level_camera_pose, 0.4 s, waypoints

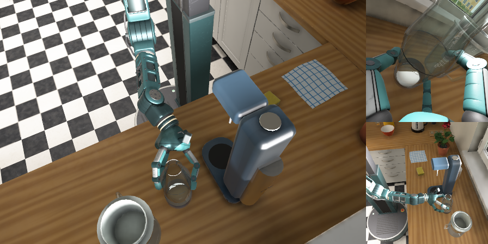R -65 704 212, -6 34 -94, -100 0 7, 88, tips 0 -62 152, 41 24 152, -41 23 152. Camera 1693, -4 86 50, 100 4 0
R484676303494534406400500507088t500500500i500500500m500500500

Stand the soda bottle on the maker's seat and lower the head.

R489675312499537407400499501073t500523498i490484497m508485497
